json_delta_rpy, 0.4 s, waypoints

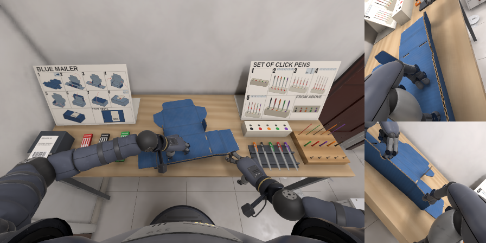R 320 -212 62, 29 11 -95, 89 34 31, 83, tips 16 -2 125, 23 95 127, 6 97 125, -10 40 66, -21 39 60. L 403 21 21, 5 2 -100, -39 92 0, 51, tips 17 -15 125, 24 -82 126, 7 -80 125, -10 -40 66, -21 -39 59. Base. Head 0 54. Camera 121 0 671, 58 0 -81, 0 -100 0

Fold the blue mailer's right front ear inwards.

{"right": {"position": {"x": 17.7, "y": 2.7, "z": -30.3}, "grip": 0.85, "thumb": {"thumb_x": -0.6, "thumb_y": 5.9, "thumb_z": 0.0}, "index": {"index_x": 0.5, "index_y": 5.5, "index_z": -1.7}, "middle": {"middle_x": 0.0, "middle_y": -5.2, "middle_z": 0.0}, "ring": {"ring_x": 0.0, "ring_y": 0.1, "ring_z": 0.0}, "little": {"little_x": 0.2, "little_y": -0.1, "little_z": 0.0}}, "left": {"position": {"x": -8.6, "y": -1.7, "z": -21.5}, "rotation": {"roll": 0.0, "pitch": 0.2, "yaw": -0.1}, "grip": 0.54, "thumb": {"thumb_x": -0.8, "thumb_y": 0.8, "thumb_z": 0.0}, "index": {"index_x": 0.0, "index_y": 0.5, "index_z": 0.0}, "middle": {"middle_x": 0.0, "middle_y": -0.1, "middle_z": 0.0}, "ring": {"ring_x": -0.1, "ring_y": 0.3, "ring_z": -0.5}, "little": {"little_x": 0.2, "little_y": 0.1, "little_z": -0.1}}, "base": {"forward": 0.1, "left": 0.0, "turn_left": 0.0}}
